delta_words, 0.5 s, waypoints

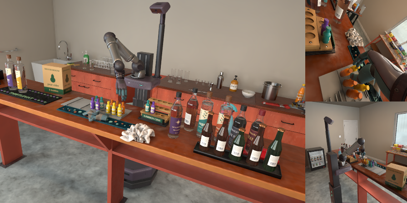R -166 541 1448, 0 100 0, 31 0 -95, 27, tips 15 26 125, 24 68 126, 6 68 125, -10 40 66, -22 39 59. Base. Camera 674, 3 35 93, 100 -9 0

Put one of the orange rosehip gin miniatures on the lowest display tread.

R down 33 ccw 1 close 1t500500500m500500500r500500500l500500500 B500500500
